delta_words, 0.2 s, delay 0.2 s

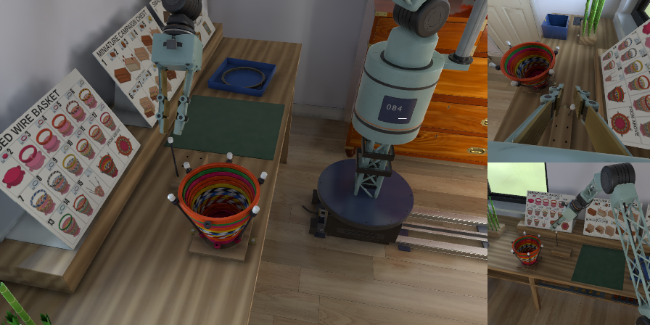R -198 609 847, -9 75 -65, -98 5 19, 27. Base. Camera 859, 0 66 75, 100 0 0

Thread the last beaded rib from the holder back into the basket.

R left 13 down 18 away 54 tipnear 4 ccw 12 tipleft 3 B500500500
